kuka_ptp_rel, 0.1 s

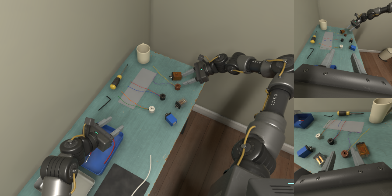R joints 43 101 -80 88 -2 37 -107, 430 -651 85, 71 41 -58, 50 -87 0, 48. L joints 86 4 -76 73 -45 22 -113, 555 -189 240, -14 -89 -44, -99 16 -2, 52. Torso joints 663. Camera 256 94 1033, 26 -48 -84, -88 -48 0

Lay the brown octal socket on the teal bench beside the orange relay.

R: PTP_REL {A1 -0.05, A2 1.08, A3 0.94, A4 0.27, A5 -0.74, A6 0.80, A7 0.24}
